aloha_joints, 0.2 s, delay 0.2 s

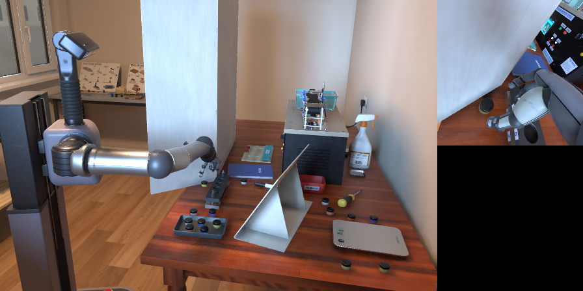R joints 88 15 86 78 92 44 -154, 528 164 72, -23 26 -94, 74 67 0, 42, tips 13 2 104, 13 77 105, 5 36 62, -8 34 55. Torso joints 644. Base. Camera 419 -1288 676, 10 94 -32, 99 -10 1
[1.540, 0.258, 1.504, 1.363, 1.614, 0.768, -2.684, 0.53, 0.013, 0.002, 0.104, 0.013, 0.077, 0.105, 0.005, 0.036, 0.062, -0.008, 0.034, 0.055, 0.644, 0.000, 0.000, 0.000]

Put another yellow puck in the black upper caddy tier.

[1.495, 0.236, 1.463, 1.359, 1.560, 0.709, -2.652, 0.30, 0.013, 0.014, 0.104, 0.013, 0.063, 0.105, 0.005, 0.036, 0.062, -0.008, 0.034, 0.055, 0.644, 0.000, 0.000, 0.000]
